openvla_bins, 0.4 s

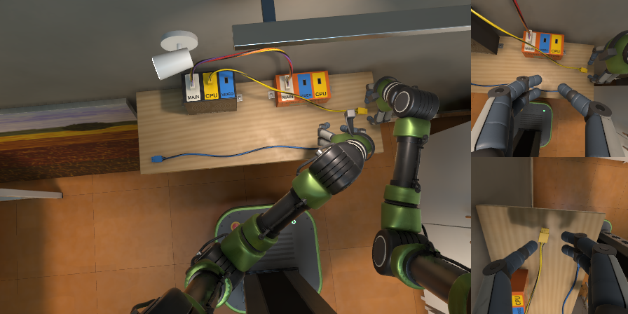R 404 -144 1075, 1 20 98, 25 95 -20, 37, tips 0 -28 146, 12 27 147, -12 26 147. L 250 -68 900, -5 -38 92, 100 -9 2, 25, tips 0 22 146, 12 -20 146, -12 -20 147. Base. Camera 1952, 0 -13 -99

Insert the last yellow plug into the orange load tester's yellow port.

127 125 134 131 130 148 75 128 128 128 128 128 128 128 128 128 128 140 131 128 128 128 51 128 128 128 128 128 128 128 128 128 128 128 128
